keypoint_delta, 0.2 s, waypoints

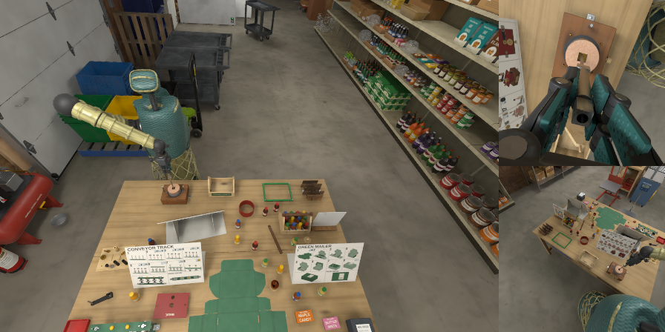R -508 1180 973, 0 100 0, -3 0 100, 18. Base. Camera 1518, 4 75 66, 100 -6 0

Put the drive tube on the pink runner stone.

R501531500498501511499501491 B500500500
